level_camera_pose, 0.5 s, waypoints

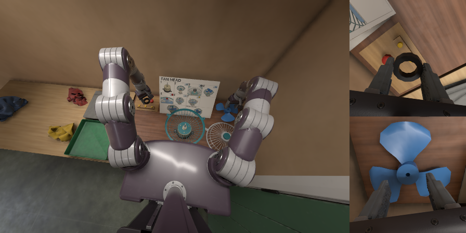R 440 783 481, 0 100 -1, -100 0 -3, 63. L -212 723 499, 0 100 3, -79 2 -61, 48. Base. Camera 866, 0 89 45, 100 0 0
R610696370500600499400500497063 L447681375500600503421502439048 B500500500

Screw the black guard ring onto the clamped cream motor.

R610696370500600500400500497063 L483670346500600501463501407037
